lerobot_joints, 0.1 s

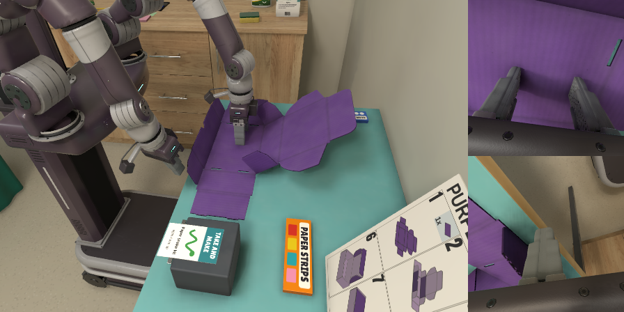R joints 7 -10 65 109 73 17 -150, 337 -158 35, 22 26 -94, -94 33 -13, 0. L joints -20 54 -7 103 0 30 21, 469 40 15, 0 0 -100, -2 100 0, 60. Torso joints 603. Base. Camera 630 -709 599, -19 73 -66, 98 21 -4
{"right_j1.pos": 6.7, "right_j2.pos": -10.3, "right_j3.pos": 65.1, "right_j4.pos": 108.9, "right_j5.pos": 73.4, "right_j6.pos": 17.1, "right_j7.pos": -149.6, "right_grip.pos": 0, "left_j1.pos": -20.0, "left_j2.pos": 53.9, "left_j3.pos": -7.4, "left_j4.pos": 103.1, "left_j5.pos": -0.1, "left_j6.pos": 30.2, "left_j7.pos": 21.3, "left_grip.pos": 64, "t1.pos": 602.7, "forward.pos": 0.0, "left.pos": 0.0, "turn_left.pos": 0.0}

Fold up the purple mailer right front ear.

{"right_j1.pos": 6.4, "right_j2.pos": -10.3, "right_j3.pos": 65.1, "right_j4.pos": 108.8, "right_j5.pos": 73.6, "right_j6.pos": 16.9, "right_j7.pos": -149.4, "right_grip.pos": 0, "left_j1.pos": -19.9, "left_j2.pos": 55.2, "left_j3.pos": -6.9, "left_j4.pos": 102.7, "left_j5.pos": -0.1, "left_j6.pos": 29.1, "left_j7.pos": 20.6, "left_grip.pos": 64, "t1.pos": 601.7, "forward.pos": 0.0, "left.pos": 0.0, "turn_left.pos": 0.0}
